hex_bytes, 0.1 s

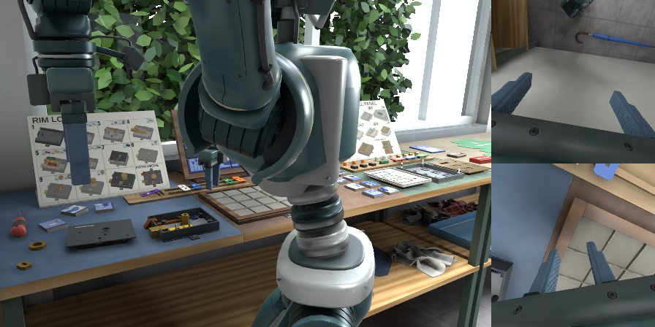R -100 391 1251, 0 100 0, 39 0 92, 38. L -217 133 507, 1 100 1, 43 0 -90, 110. Base. Camera 452, 0 25 97, 100 -2 0

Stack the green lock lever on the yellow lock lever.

84E9477FF805801934A6C800800800800800800000800800800
